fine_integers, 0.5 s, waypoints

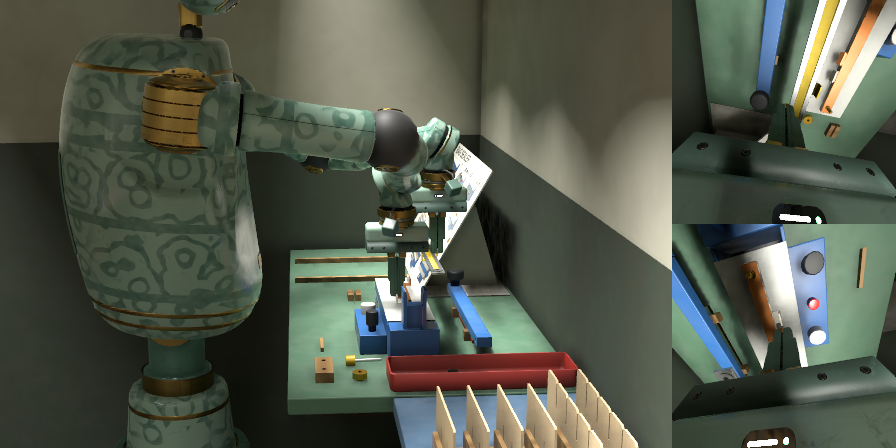R 394 79 911, 0 0 -100, -100 1 0, 1. L 491 239 950, 0 0 -100, -100 0 0, 1. Base. Camera 209 -1718 1425, 4 98 -21, 100 -5 -1
39432,7891,91122,22111,-22269,-41,73,49076,23901,94998,-22137,22240,32,73,0,0,0

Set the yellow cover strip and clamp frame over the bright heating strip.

39213,8159,91089,22117,-22277,-37,0,49057,23901,95011,-22133,22237,15,44,-10,4,2
